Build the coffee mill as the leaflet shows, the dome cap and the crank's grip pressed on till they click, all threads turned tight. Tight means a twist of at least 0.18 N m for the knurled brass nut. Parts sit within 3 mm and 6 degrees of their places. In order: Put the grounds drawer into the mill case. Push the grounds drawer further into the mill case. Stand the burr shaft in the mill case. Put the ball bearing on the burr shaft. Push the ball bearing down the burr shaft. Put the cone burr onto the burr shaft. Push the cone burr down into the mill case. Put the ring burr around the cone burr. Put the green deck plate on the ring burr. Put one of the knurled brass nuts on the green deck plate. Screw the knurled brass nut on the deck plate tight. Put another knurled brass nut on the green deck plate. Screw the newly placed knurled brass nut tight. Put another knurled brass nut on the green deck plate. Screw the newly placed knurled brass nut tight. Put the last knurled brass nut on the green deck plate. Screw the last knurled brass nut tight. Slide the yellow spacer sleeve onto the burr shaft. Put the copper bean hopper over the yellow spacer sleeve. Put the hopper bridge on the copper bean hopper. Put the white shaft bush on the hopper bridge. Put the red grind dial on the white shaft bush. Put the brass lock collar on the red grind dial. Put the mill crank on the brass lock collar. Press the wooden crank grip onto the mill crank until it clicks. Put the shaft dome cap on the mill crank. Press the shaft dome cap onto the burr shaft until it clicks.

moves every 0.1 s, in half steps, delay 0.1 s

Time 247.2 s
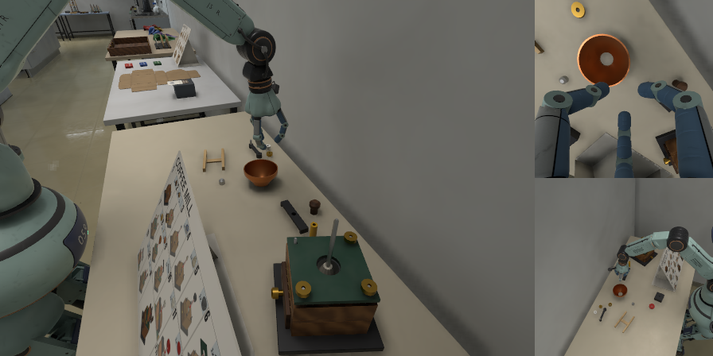C535 R498588426509599507560500420041t500471647i524514646m476515646e427479388

R499512598
R500530600
R498544594
R497552590
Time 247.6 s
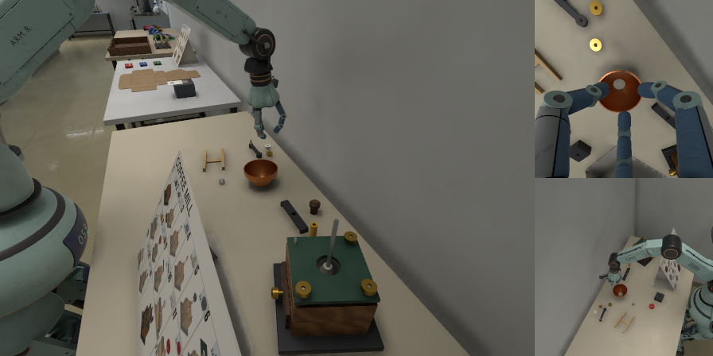C535 R498592447509599506560500420041t500471647i524514646m476515646e428487398

R498558586
R501562581
R502570579
R504574572
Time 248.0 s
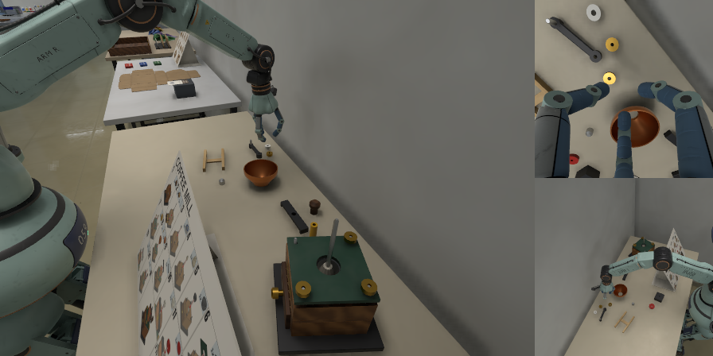C535 R498605466509599506560500420041t500471647i524514646m476515646e432503410

R505572561
R505564546
R504550530
R504536515
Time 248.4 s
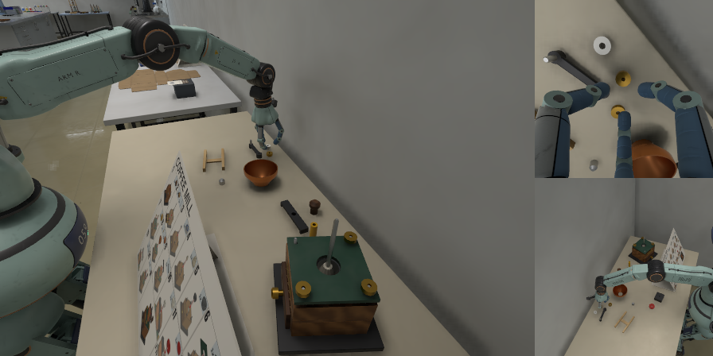C535 R498619478509599506560500420041t500471647i524514646m476515646e433523418

R504520505
hold
hold
hold
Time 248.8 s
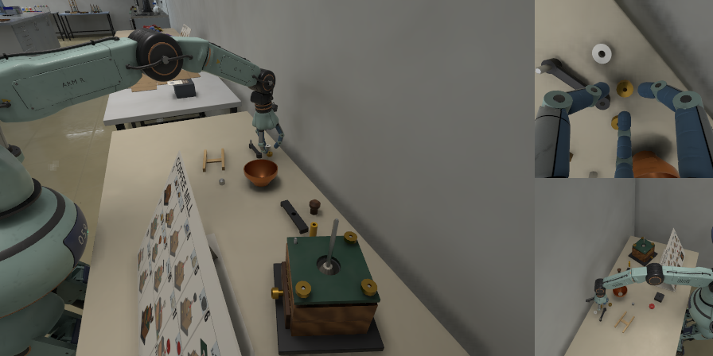C535 R499623479509599507560500420041t500471647i524514646m476515646e434530419

R504516499499502498500
R506534500
R505538503
R502528501502500499500t500506500i496498500m504497500
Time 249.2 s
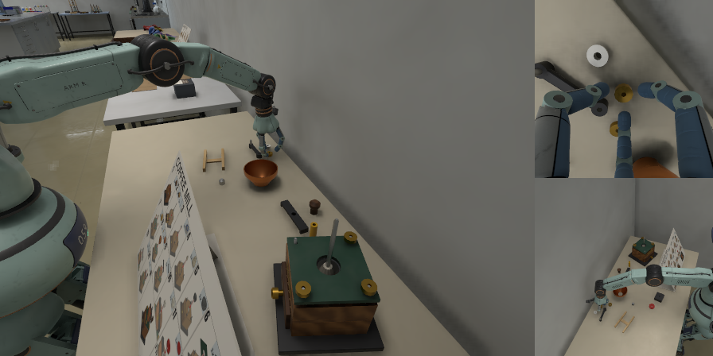C535 R500628479510599506559499419041t500471647i524514646m476515646e434533420

R500516500
Rt500506500i496498500
R501504502t500506500i496498500m503497500
Rt500506499i496498500m503498500
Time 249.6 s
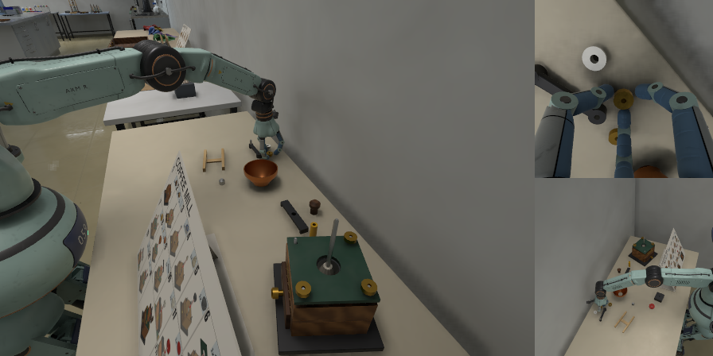C535 R500630479510599507559500419030t500478647i521512646m480512646e434536420

Rt500506500i496498500m503498501
R500502500t500505500i496497500m503498501
Rt500501500i496497500m503498501
Rt500503498i497498498m503498498
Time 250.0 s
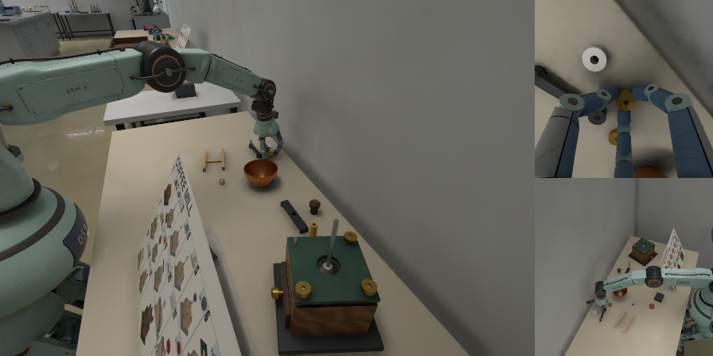C535 R500630479510599507559500419022t500483647i517510647m483510647e434536420

Rt500507496i492495495m507496496
Rt500511494i487493492m512493493
R500498500t500511495i487493493m512493494
R499480498500494500500
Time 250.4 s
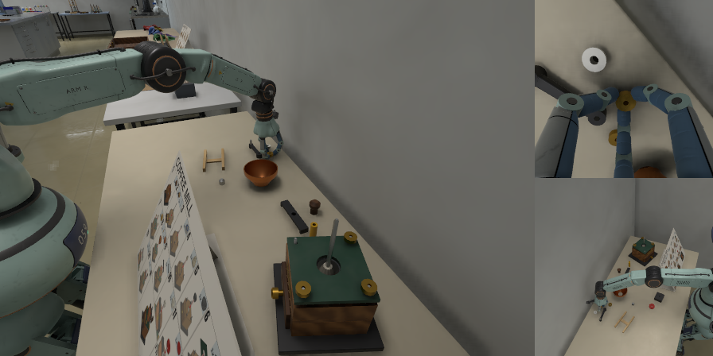C535 R500631479510599507559500419019t500485646i516509646m484509646e434536420

R502456491498488501500
R503438468496474499500
R502430443494460500500i488492494
R503432424492450500500
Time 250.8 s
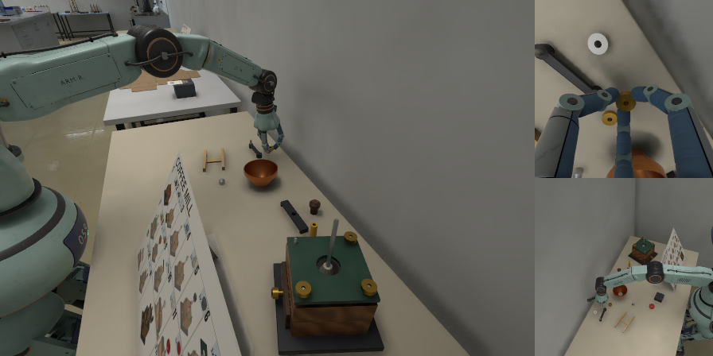C535 R500621474509599506570498429019t500485646i516510646m484509646e435527418

R506440413491442498500
R507446408492434500500
R507450408490432501500
R508456412490432501500
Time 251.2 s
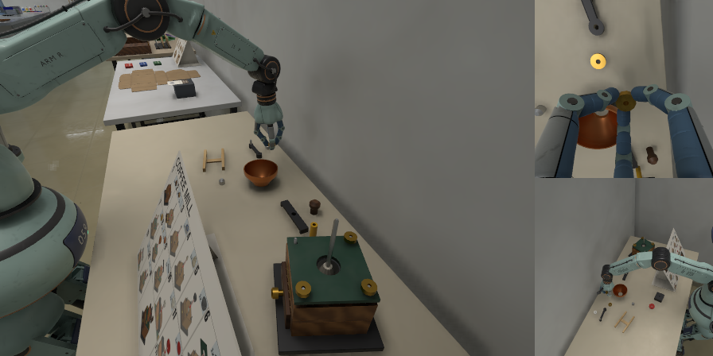C535 R501608456508600505594494467019t500485646i516510646m484509646e435507408

R509458414490428501500
R508462419492430502500
R508464419492430502500
R508466419492428502500
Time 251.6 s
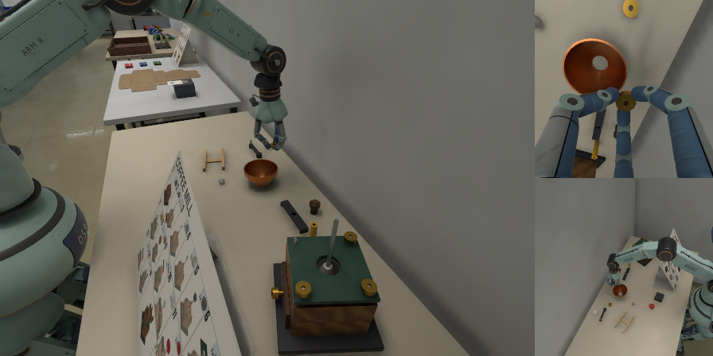C535 R503599437505600503598494519019t500485646i516510646m484509646e434495398

R506468421490428503500
R507470425492430502500
R507470425492430502500m513494494
R507470423493428504500
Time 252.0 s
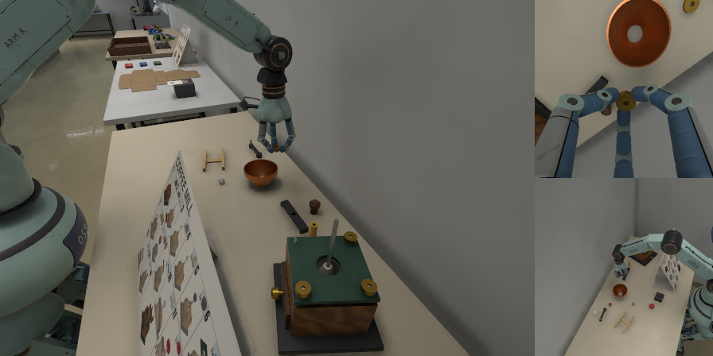C535 R504592420503600500574498567019t500485646i516510646m484509646e433488390

R507474425493430506500
R509476423495430506500
R509476423495430504500
R508476421495428504500
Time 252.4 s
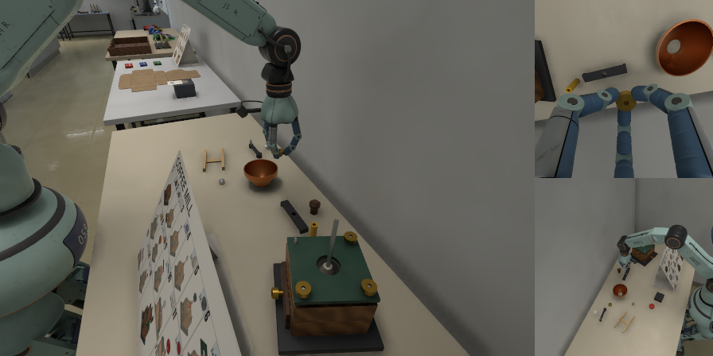C535 R506586403501600498530502595019t500485646i516509646m484510646e433483382

R506478421495428506500
R508478419496428507500
R509480414496428507500
R510482412495430506500
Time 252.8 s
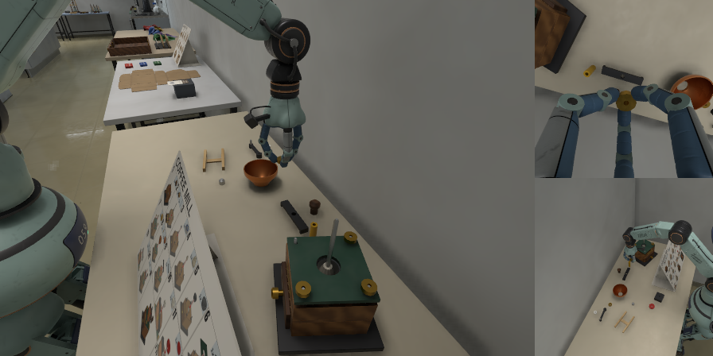C535 R508582385499600495477505597019t500485646i516509646m484510646e432480374

R511484407496430507500
R510490404498430509500
R510496399498430509500
R511506395498434507500
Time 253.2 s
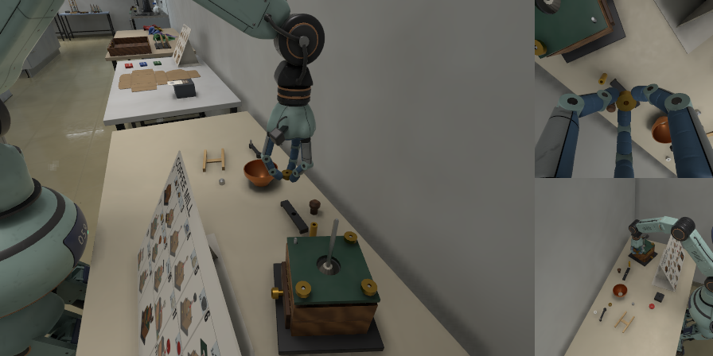C535 R510579365496600493430503572019t500485646i516509646m484510646e433479367

R511516401498440507500
R510530414498450507500
R508542433499460504500
R505542459499472502500t500509496i487493494m512493494
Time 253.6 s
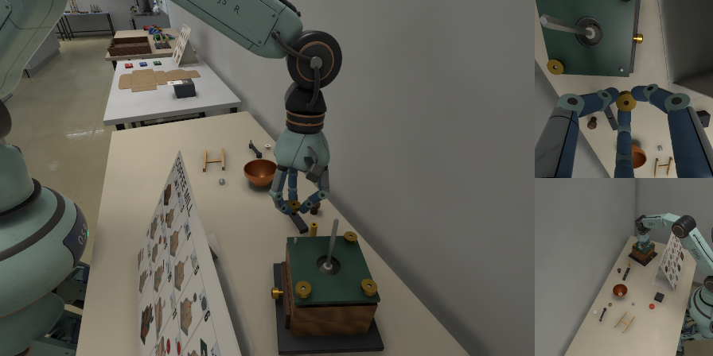C535 R512584345495599490407499538019t500485646i516509646m484510646e436483358

R503532480499484502500
R500518494500492500500
hold
hold
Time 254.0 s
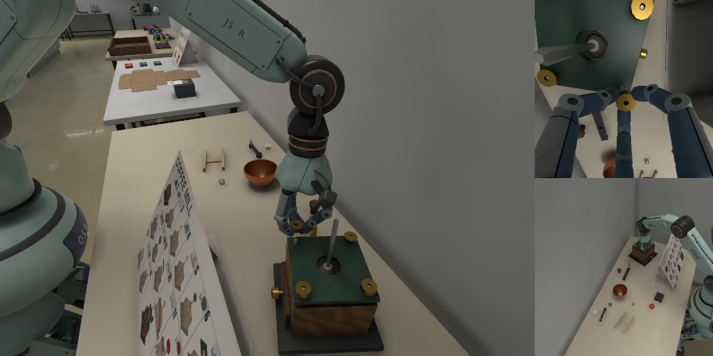C535 R512590340495599490404498527019t500485646i516510646m484509646e439486355

hold
R503514503498500501500
R505528503
R503530503498500501500
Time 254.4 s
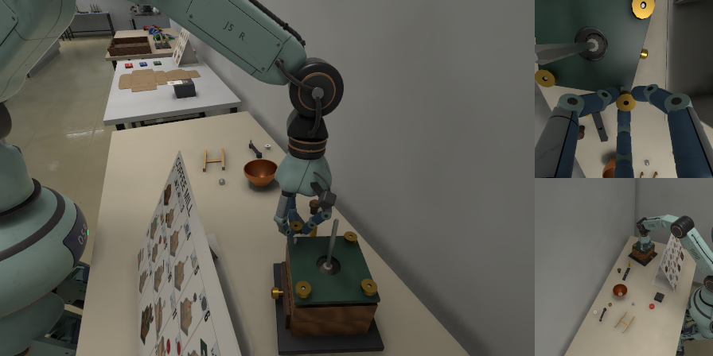C535 R512591341495599489404498527019t500485646i516510646m484509646e440487356

R501524502
R498518501
R500514500
hold
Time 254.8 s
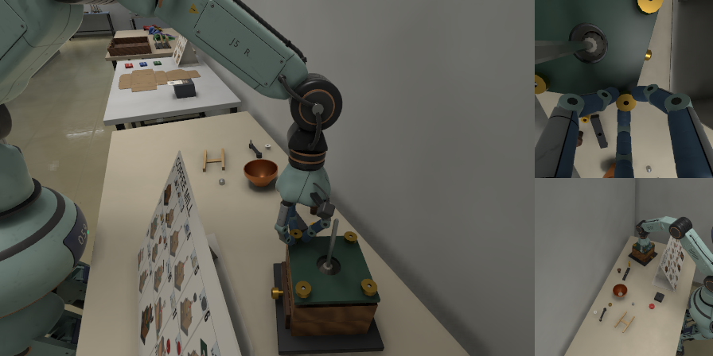C535 R513596341494599489404498527019t500485646i516510646m484509646e442489356

R500502500
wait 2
R500502500
R500506500498500499500t500507497i490495495m509495495
R500506500t500502499i496498499m503498499
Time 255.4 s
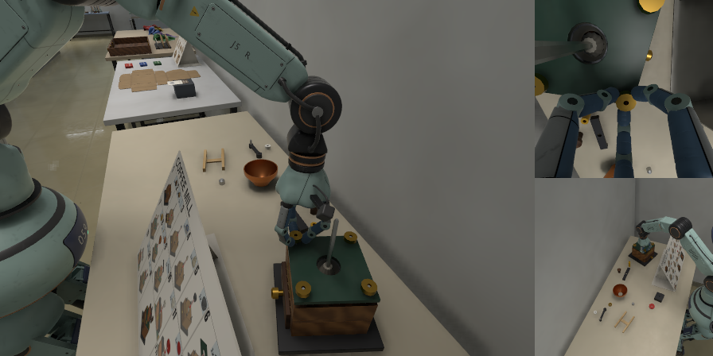C535 R513597341495599489404498527019t500485646i516510646m484509646e442490356

Rt500499500i501500500m499501500
Rt500497500i503501500m497502500
Rt500495500i504502500m496502500
Rt500490500i506504500m493504501
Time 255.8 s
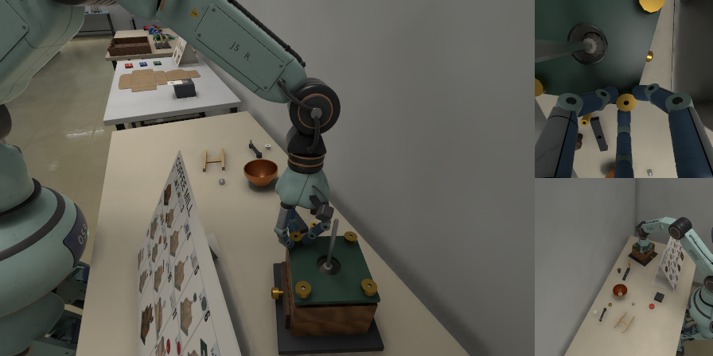C535 R513598341495599487404499527023t500483646i518510647m482510646e442490356

Rt500492500i504502500m496502501
hold
R500500500502502499500
R498500499508506498500
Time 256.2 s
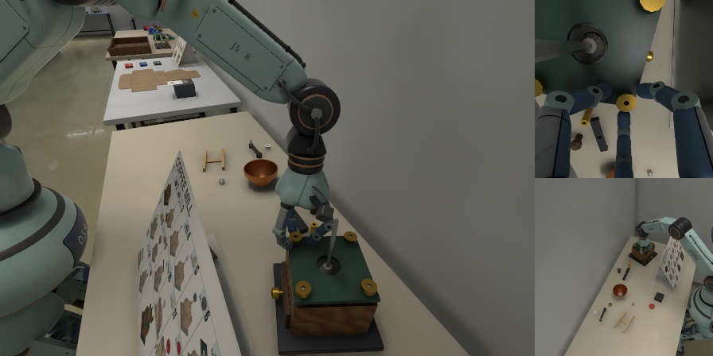C535 R513598341495599487404499527036t500474646i523513647m477513647e442490356

R497500497513512494500
R497500497515514494500
R496502499515514494500
hold
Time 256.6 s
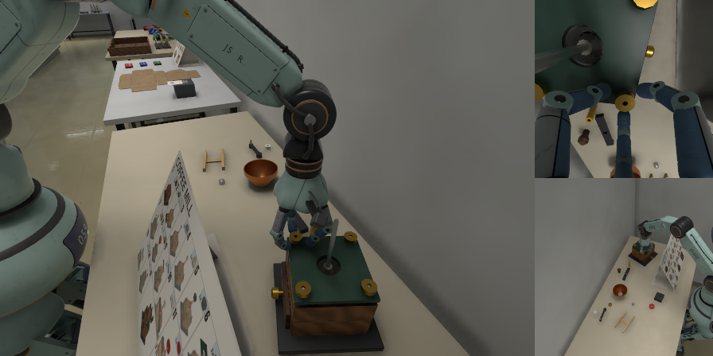C535 R512598341498600496406499534037t500473646i523513646m477513647e441489354

hold
hold
Rt500504500i496498500m504498500
hold
Rt500504500i496498500m504498500
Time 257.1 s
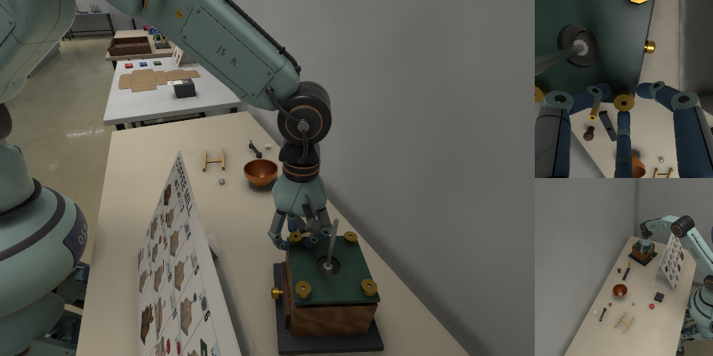C535 R512598341499600499407500538035t500474646i522513647m478513647e440488353

Rt500504500i496498500m504497500
Rt500504500i496498500m504497500
Rt500504500i496498500m504497500
Rt500504500i496497500m505498500
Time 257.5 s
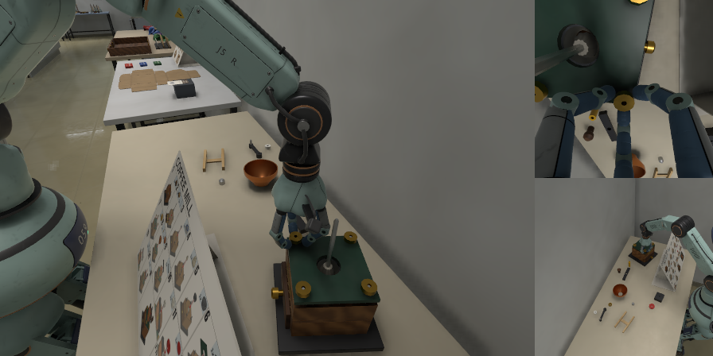C535 R512598341499600499407500538024t500480646i517510647m483510647e440488353

Rt500501500i498498499m503499499
Rt500505498i492496496m508496496
Rt500509496i487493493m512493493
R500500500502526499500t500511495i486492492m514492492
R500500500502570499500t500510495
